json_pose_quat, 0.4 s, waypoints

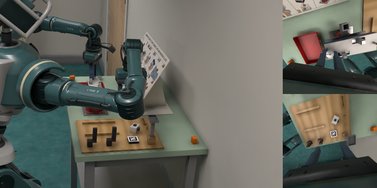R 367 -302 187, 0 0 -100, 86 -51 0, 64. L 479 69 130, 0 -1 -100, -84 -55 1, 23. Base. Camera -716 -1453 930, 64 65 -41, 73 -68 7
{"right": {"position": [0.367, -0.302, 0.187], "rotation": [0.002, -0.868, -0.496, 0.001], "gripper": 0.064}, "left": {"position": [0.479, 0.069, 0.130], "rotation": [0.005, 0.880, -0.475, 0.003], "gripper": 0.023}, "base": [0.000, 0.000, 0.000]}

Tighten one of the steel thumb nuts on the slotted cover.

{"right": {"gripper": 0.063}, "left": {"position": [0.479, 0.070, 0.130], "gripper": 0.038}}
